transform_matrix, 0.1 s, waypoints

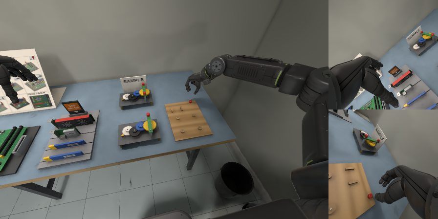R 620 -267 100, -1 0 -100, 83 56 0, 24, tips 13 21 105, 20 57 105, 6 57 105, -8 34 55, -18 33 50. L 500 305 303, 0 0 -100, -100 0 0, 81, tips 13 10 103, 18 -89 104, 3 -90 105, -11 -90 102, -24 -88 86. Base. Head -12 47. Camera 131 -17 531, 66 -14 -73, -21 -98 0
right matrix: -0.559 0.829 -0.005 0.620 0.829 0.559 0.004 -0.267 0.006 -0.002 -1.000 0.100; gripper: 0.024; thumb: 0.013 0.021 0.105; index: 0.020 0.057 0.105; middle: 0.006 0.057 0.105; ring: -0.008 0.034 0.055; little: -0.018 0.033 0.050
left matrix: 0.001 -1.000 -0.001 0.500 -1.000 -0.001 -0.001 0.305 0.001 0.001 -1.000 0.303; gripper: 0.081; thumb: 0.013 0.010 0.103; index: 0.018 -0.089 0.104; middle: 0.003 -0.090 0.105; ring: -0.011 -0.090 0.102; little: -0.024 -0.088 0.086
base: 0.000 0.000 0.000
head: -0.209 0.821

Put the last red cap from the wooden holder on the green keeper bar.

right matrix: -0.565 0.825 -0.001 0.623 0.825 0.565 -0.001 -0.276 0.000 -0.001 -1.000 0.056; gripper: 0.023; thumb: 0.012 0.021 0.104
left matrix: 0.001 -1.000 -0.001 0.500 -1.000 -0.001 0.000 0.305 0.000 0.001 -1.000 0.303
base: 0.000 0.000 0.001
head: -0.207 0.819
